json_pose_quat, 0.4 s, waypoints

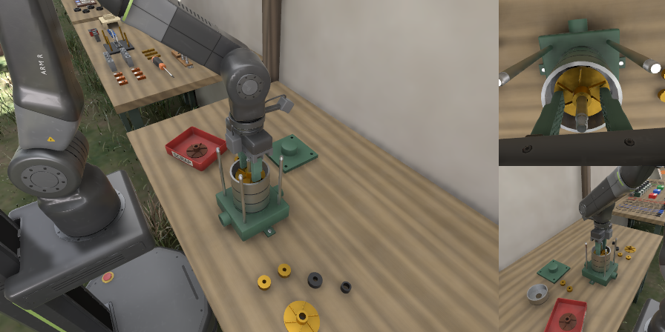R 423 -176 155, 0 0 -100, 1 -100 0, 42. Camera 206 -574 604, 34 63 -70, 86 -51 -4
{"arm": {"position": [0.423, -0.176, 0.155], "rotation": [0.001, -1.000, -0.007, 0.000], "gripper": 0.042}}

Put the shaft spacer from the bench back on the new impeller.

{"arm": {"position": [0.424, -0.185, 0.226]}}
